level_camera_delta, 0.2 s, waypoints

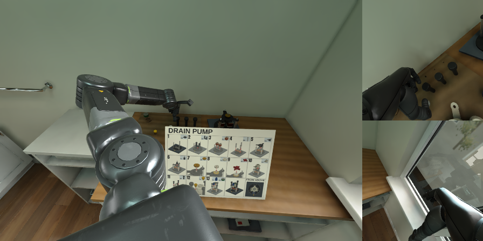R 498 177 -88, 0 100 0, 91 0 42, 96, tips 15 -12 123, 21 106 124, 4 106 125, -13 107 122, -28 104 102. L -26 553 668, 2 100 -1, -15 -1 -99, 26, tips 16 -19 107, 16 -75 107, 6 -43 74, -10 -40 66, -21 -40 59. Base. Head 65 41. Camera 1485, 0 65 76, 100 0 0

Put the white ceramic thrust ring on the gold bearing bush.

R500500500 L463521500500485502501t500500500i500500500m500500500l500500499 B500500500
